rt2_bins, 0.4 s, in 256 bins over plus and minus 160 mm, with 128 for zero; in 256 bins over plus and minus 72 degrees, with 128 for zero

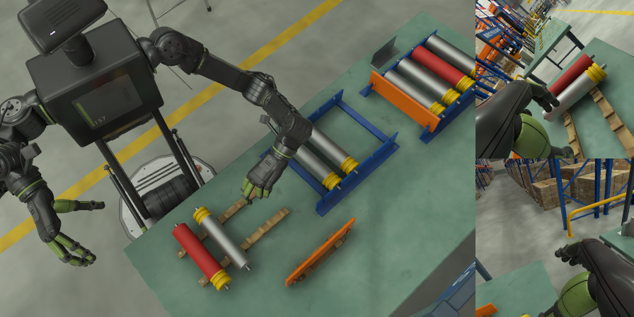R 482 -146 423, 42 61 -67, 86 -50 9, 96, tips 15 -12 123, 21 106 124, 4 106 125, -13 107 122, -28 104 102. L 479 238 131, 20 -25 -95, -14 95 -28, 62, tips 15 -8 124, 24 -85 126, 6 -85 126, -10 -40 66, -21 -39 59. Base. Camera 907 37 1240, -44 16 -88, 50 86 -9

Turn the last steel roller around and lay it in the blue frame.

0 128 127 128 128 128 128 0 128 128 128 128 128 128 128 128 128 128 128 128 128 128 128 140 56 123 119 138 124 89 128 128 128 128 128 128 128 128 128 128 128 128 128 128 128 128 128 128
